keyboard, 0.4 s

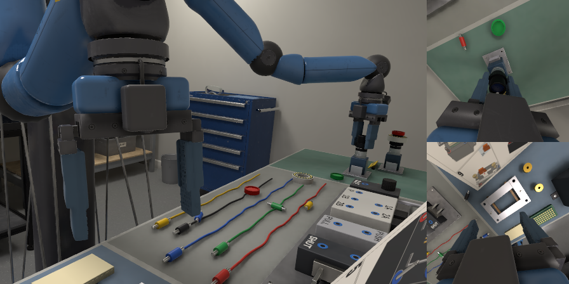R -61 130 275, 10 99 -10, -88 4 -48, 94. L 466 172 930, 0 100 0, -39 0 92, 39. Base. Camera 273, 1 21 98, 100 -7 0

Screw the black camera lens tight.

L> e3 x9
